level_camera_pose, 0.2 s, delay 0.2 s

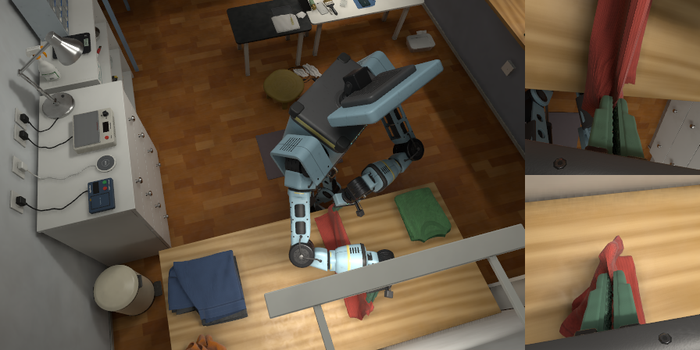R 422 1489 171, -12 84 -52, -93 -27 -23, 5. L 322 1497 558, -27 96 -6, -93 -27 -23, 3. Base. Camera 2414, 0 90 44, 100 1 0
R606872293488584448407473477005 L580874390473596494407473477003 B500500500

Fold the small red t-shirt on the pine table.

R600865291480581445410463478006 L575867388464593491410463478000
